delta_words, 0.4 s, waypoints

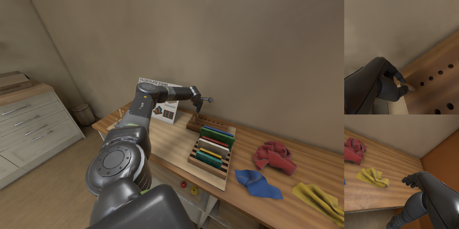R 529 300 1, 0 100 0, 86 0 51, 96, tips 15 -12 123, 21 106 124, 4 106 125, -13 107 122, -28 104 102. L 189 495 711, 2 100 5, -50 5 -87, 0, tips 15 -36 124, 16 -57 126, 7 -46 63, -10 -43 56, -22 -42 51. Base. Head 60 36. Camera 612, -1 59 80, 100 2 0

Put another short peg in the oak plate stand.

R right 0 L down 2 away 1 tipaway 0 open 2t500501500i500499500m500500500r500500500l500500500 B500500500
